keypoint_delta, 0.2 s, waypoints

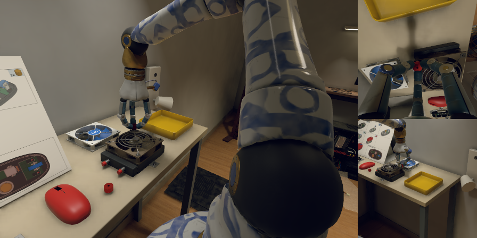R -118 267 558, 0 100 1, 33 0 -94, 14, tips 0 -16 146, 15 7 146, -11 8 145. Base. Camera 342, 4 38 92, 99 -11 0

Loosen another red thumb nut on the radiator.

R498498500498500503504500496t500498500i500500500m498500500 B500500500
